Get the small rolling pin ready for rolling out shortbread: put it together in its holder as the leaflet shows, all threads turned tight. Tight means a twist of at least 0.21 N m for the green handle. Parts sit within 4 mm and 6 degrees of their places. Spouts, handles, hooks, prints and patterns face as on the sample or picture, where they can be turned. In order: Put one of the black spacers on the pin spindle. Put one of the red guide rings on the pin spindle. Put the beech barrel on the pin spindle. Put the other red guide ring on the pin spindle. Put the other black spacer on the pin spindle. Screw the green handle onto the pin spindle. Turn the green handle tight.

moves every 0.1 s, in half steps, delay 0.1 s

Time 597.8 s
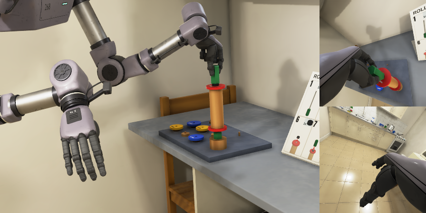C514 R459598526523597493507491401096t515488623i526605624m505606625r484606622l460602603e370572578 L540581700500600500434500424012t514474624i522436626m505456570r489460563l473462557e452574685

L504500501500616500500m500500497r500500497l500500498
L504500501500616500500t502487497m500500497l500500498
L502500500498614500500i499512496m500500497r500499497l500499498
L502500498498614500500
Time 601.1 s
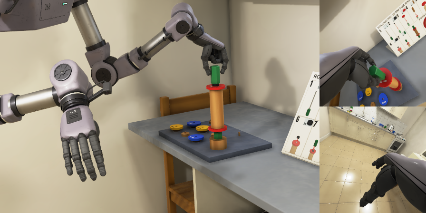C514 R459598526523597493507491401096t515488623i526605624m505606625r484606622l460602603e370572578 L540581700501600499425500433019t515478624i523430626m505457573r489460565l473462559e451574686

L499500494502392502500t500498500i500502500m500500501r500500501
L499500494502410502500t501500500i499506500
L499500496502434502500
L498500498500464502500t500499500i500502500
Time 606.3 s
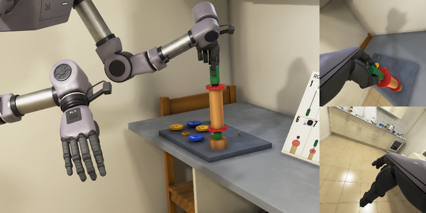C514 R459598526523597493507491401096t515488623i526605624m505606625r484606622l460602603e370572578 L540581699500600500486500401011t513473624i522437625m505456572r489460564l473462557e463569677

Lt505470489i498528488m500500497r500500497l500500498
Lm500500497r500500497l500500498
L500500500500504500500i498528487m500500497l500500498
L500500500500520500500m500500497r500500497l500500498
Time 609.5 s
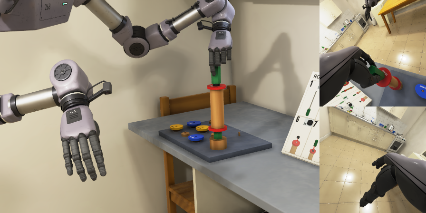C514 R459598526523597493507491401096t515488623i526605624m505606625r484606622l460602603e370572578 L541581699500600499524501597012t518473624i522436625m505455563r488457556l472460550e474555725

Lt500471489i498527488
Lt499477493i498521492
L502500500502500500500t500492498i500508498
L502500500502496500500t501500500i500499500
L500500500502482500500t500501500
L500500502500462500500
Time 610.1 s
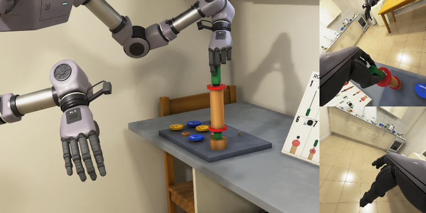C514 R459598526523597493507491401096t515488623i526605624m505606625r484606622l460602603e370572578 L542581698500600500518500598015t519475624i522434626m505455563r488457556l472460550e473555726

L499502504500430500500t500501500i500500499
L501500504500406500500t500503500i500498500
L499500504500394500500t500504500i500496500
L498500502500388498500t500503499
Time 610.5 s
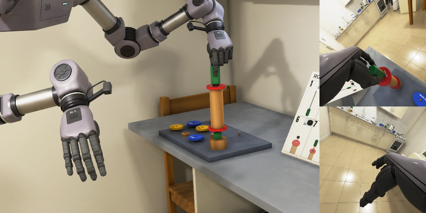C514 R459598526523597493507491401096t515488623i526605624m505606625r484606622l460602603e370572578 L542581699499600501467499594018t518477624i522432625m505455563r488457556l472460550e459557737

L496500501500388498500i500498500
L498500500499386496500i500501500m500501502r500501502l500501502
L498500500500386498500t498499500i500501500m500501506r500502506l500501504
L496500501500386498500t498499501i500501500m500502507r500503506l501502506
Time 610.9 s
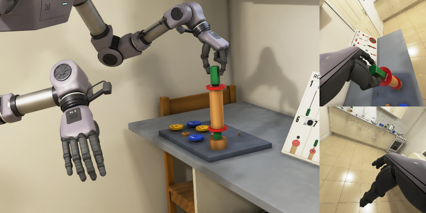C514 R459598527523597493507491401096t515488623i526605624m505606625r484606622l460602603e370572578 L541581700500600500408500540021t518479623i522430625m505456564r488457557l472461552e448568725

L496500501502390500500t498499501i500499500m500501507r500502507l500502505
L496502501502394502500t498500500i500501500m500500506r500501505l500501505
L498500498502412502500t499497500i500504500r500500504
L497500496504432501500t499495500
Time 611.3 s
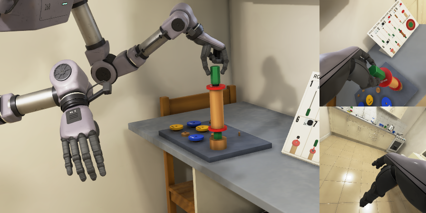C514 R459598526523597493507491401096t515488623i526605624m505606625r484606622l460602603e370572579 L541581700500600499409500458019t515478624i522432625m505457574r489460565l473463559e449575695

L498500498504464501500i500504500
Lt500496500i500504500
L500500500500498500500t501495499i500504499
Lt502484496i499515495m500500498r500500497l500500498
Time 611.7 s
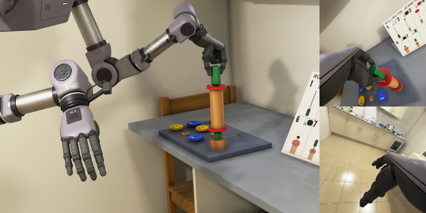C514 R459598526523597493507491401096t515488623i526605624m505606625r484606622l460602603e370572578 L540581700500600500417500444014t515475625i522435626m505457574r489460566l473462559e450575689

Lt503473491i498525489m500500497
Lt504470489i498528487m500500497r500500497l500500497
L500500500t504470489i497529487m500500497r500500497
L500500500500504500500t505470489m500500497r500500497l500500498
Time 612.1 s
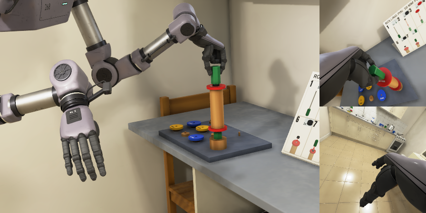C514 R459598526523597493507491401096t515488623i526605624m505606625r484606622l460602603e370572578 L540581700500600500417500444011t513472624i522437625m505457571r489460563l473462556e450575688

L500500500500514500500m500500497r500500497l500500498
L500500502500524500500m500500497r500500497l500500498
L500500502500536500500t505471489i498527487m500500497l500499498
L502500500500544500500t504472490i498526489m500500497r500499497l500499498
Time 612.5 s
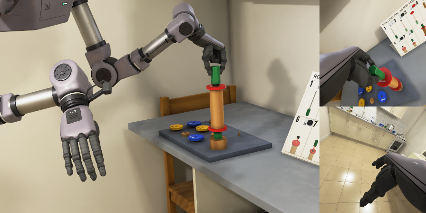C514 R459598526523597493507491401096t515488623i526605624m505606625r484606622l460602603e370572578 L540581700500600500409500458011t515473624i522437625m505456567r489460559l473462554e449575693

L502500500500536500500t502473490i498525489m500500497l500499498
L500500500500524500500l500499498
L500500500500518500500t500474491i498524490m500499498r500499499
L502500500500518500500l500499499
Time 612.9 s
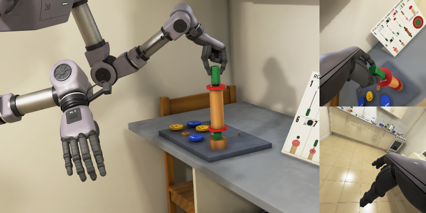C514 R459598526523597493507491401096t515488623i526605624m505606625r484606622l460602603e370572578 L540581700500600501403500475011t517473624i522437625m505456564r488459557l473461552e448575701

L502500500500518500500
L502500500500518500500
L500500500498516500500
L500500500498516500500
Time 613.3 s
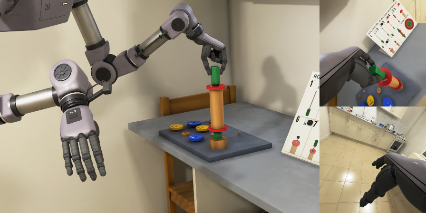C514 R459598526523597493507491401096t515488623i526605624m505606625r484606622l460602603e370572578 L541581700500600501401500487012t517473624i522436625m505455563r488458556l472460551e447574706

L500500500500518500500t499475491i498524490r500499500
L500500500500496500500
hold
hold
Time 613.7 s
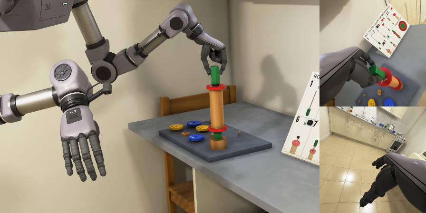C514 R459598526523597493507491401096t515488623i526605624m505606625r484606622l460602603e370572578 L541581700500600500401500489012t516473624i522436625m505455563r488457556l472460551e447574706

hold
hold
Lt500482495i499517494
L500500500500498500500t500495499i500505499
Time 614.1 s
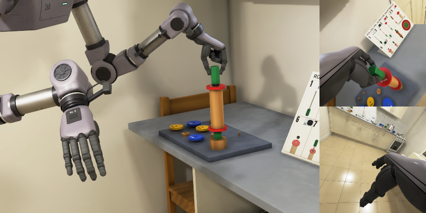C514 R459598526523597493507491401096t515488623i526605624m505606625r484606622l460602603e370572578 L541581700500600500401500488012t516473624i522436625m505455563r488457556l472460551e447574706

L500500498500486500500t500501500i500499500
L500502498500470500500
L498502498500448500500i500499500
L498500500500428500500t501500500
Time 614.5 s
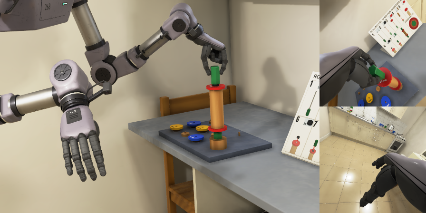C514 R459598526523597493507491401096t515488623i526605624m505606625r484606622l460602603e370572578 L540581700500600500405500467015t515475624i522434626m505455563r488457556l472460551e448575697

L498500498500416500500t500503500i500497500
L498500498502414502500t500504500i500495500m500501504r500501503l500501503
L498500498502414502500m500501507r500502506l500502505
L499498496502416500500t500497500i500502500m500501511r500503509l501502508
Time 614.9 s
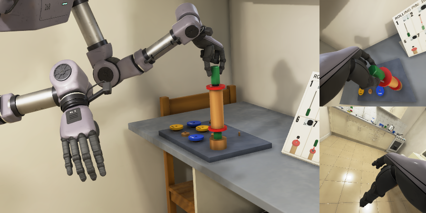C514 R459598526523597493507491401096t515488623i526605624m505606625r484606622l460602603e370572578 L540581699500600500449500414021t515479624i523430626m505457568r488459560l473462555e454573681

L500500498502432500500t500494500i500505500
L500500498500450502500t500494500i500506500
L500500500500472502500t500495500i500506500
Lt500495499i499506499
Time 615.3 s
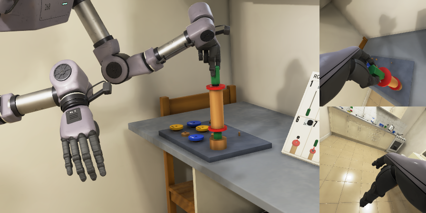C514 R459598526523597493507491401096t515488623i526605624m505606625r484606622l460602603e370572578 L540581699500600500477500403014t515474625i522434626m505457575r489460566l473463560e461569677

Lt502483495i499517494m500500497r500499498l500500498
Lt503472490i498526488r500500497
Lt504472490i498526488m500500497r500500497l500500497
Lt504470489i498528487m500500497r500500497
L500498500500502498500i498529487m500500497r500500497l500500498
L500498500500514498500i498528487m500500497r500500497l500500498
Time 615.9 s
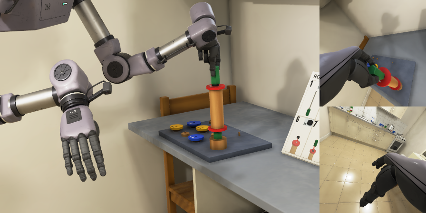C514 R459598526523597493507491401096t515488623i526605624m505606625r484606622l460602603e370572578 L540581699500600500476500403011t514472624i522437625m505457570r489460561l473463556e461570677

L500500502500528500500t505472490i498526488m500500497r500499497l500500498
L500500502500540500500t504474491i498524489m500500497r500499497l500500498
L500498502500546500500t503476492i498523491m500500497l500499498
L500500502500538500500t500476492i498522491m500500497r500499498l500499498
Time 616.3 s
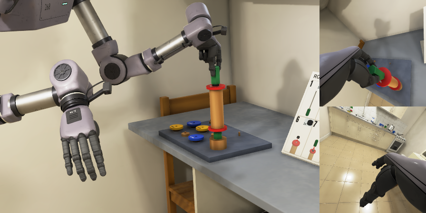C514 R459598526523597493507491401096t515488623i526605624m505606625r484606622l460602603e370572578 L540581699500600500453500412012t518473625i522436626m505457566r488459557l473462554e456572679

L500500500500496500500t498477492l500499498
Lm500499498r500499499
Lr500499499l500499499
hold
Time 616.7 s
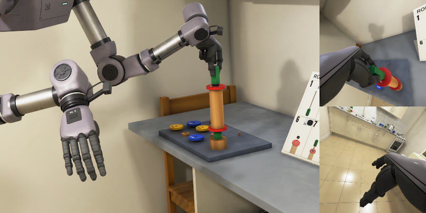C514 R459598526523597493507491401096t515488623i526605624m505606625r484606622l460602603e370572578 L540581699500600500455500411012t517473624i522436626m505456563r488458556l473461552e457572679

hold
Lt499480494i499519493l500499499
L500500500500498500500t499492498i499508498l500499500
L500500500500490500500t500501500i500499500l500501500
L500500500500482500500t499494499i500504499m500501511r500503510l501502509
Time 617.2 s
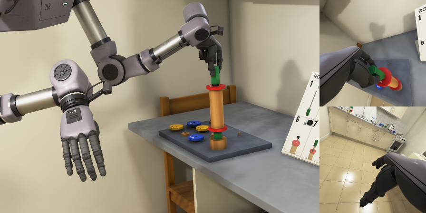C514 R459598526523597493507491401096t515488623i526605624m505606625r484606622l460602603e370572578 L540581699500600500460500408014t517475625i522435626m505456563r488457556l472461551e457571678

L500500498500472500500t500484497i499513496m500501509r500502508l501502507
L500500498500468500500t501473492i498524491m500500504r500501504l500500503
L500500500500478500500t503467488i497531486m500500497r500500497l500500498
Lt505470489i498529487r500500497
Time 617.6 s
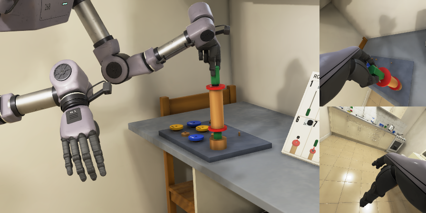C514 R459598526523597493507491401096t515488623i526605624m505606625r484606622l460602603e370572578 L540581699500600500476500403010t513472624i522436626m505457570r489459562l473462556e461570677

L498500502500498500500t506472490i498526488m500500497r500500497l500500498
Lt507474491i498524490m500500497r500499497l500500498
L500500500t506477492i498522491m500500497l500499498
Lt506478493i498520492m500500497r500499498l500499498
